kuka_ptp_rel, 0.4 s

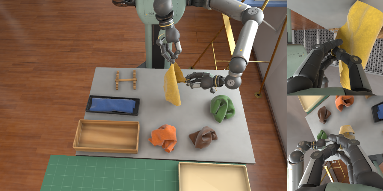R joints 144 6 -117 82 -54 37 -70, 601 62 1148, 37 25 -90, -31 -88 -37, 0, tips 0 3 142, 23 -6 143, 0 16 150, -23 -3 143. L joints 103 44 -119 76 -40 74 -55, 563 159 929, -33 -83 -45, 92 -38 3, 0, tips 0 2 144, 23 8 142, 0 -11 150, -23 7 143. Torso joints 607. Base. Camera 1269 -16 1870, -54 -6 -84, -5 100 -4

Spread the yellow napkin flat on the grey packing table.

R: PTP_REL {A1 -3.10, A2 5.33, A3 1.68, A4 0.99, A5 -2.68, A6 -1.37, A7 10.67}
R: GRIP(0.4)
L: PTP_REL {A1 8.93, A2 4.12, A3 -0.11, A4 6.76, A5 -5.07, A6 -12.05, A7 3.62}
